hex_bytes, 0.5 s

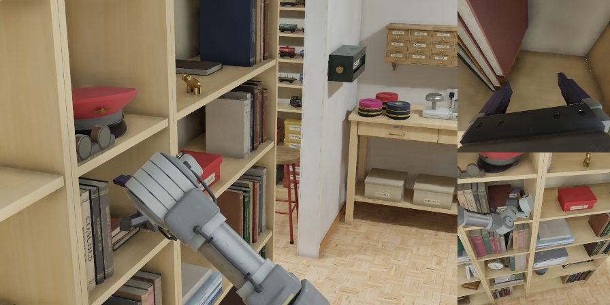R -237 589 1435, -64 11 76, -27 -96 -9, 94. Camera 686, 0 31 95, 100 0 0

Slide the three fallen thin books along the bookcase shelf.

9637EE75376FA7C7BD000
